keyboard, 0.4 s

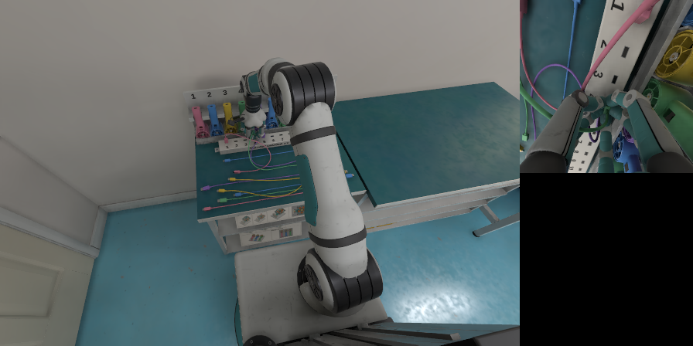R -26 704 682, 0 100 0, 43 0 90, 7, tips 0 -11 143, 12 -5 144, 6 8 143, -8 11 145, -9 -4 143. Base. Head -10 56. Camera 756, 0 83 56, 100 0 0

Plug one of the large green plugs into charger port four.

> r5 x7 index -1 0 -1 little 1 0 -1
